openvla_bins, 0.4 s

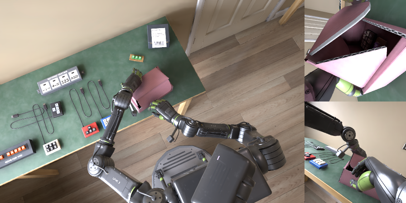R 0 47 1294, -56 1 83, -49 -81 -33, 12, tips 15 33 124, 21 61 125, 4 60 125, -12 61 121, -27 63 109. L -118 -113 1361, -39 -34 86, -81 56 -14, 72, tips 16 -3 125, 21 -92 125, 4 -90 125, -13 -91 121, -27 -92 108. Base. Camera 1349, -2 -26 -96

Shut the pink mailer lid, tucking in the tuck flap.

115 111 130 116 137 126 38 128 128 128 128 128 128 127 129 128 128 128 128 128 128 128 127 129 129 124 130 126 192 128 128 128 128 129 128 128 128 128 128 128 128 128 128 128 128 128 128
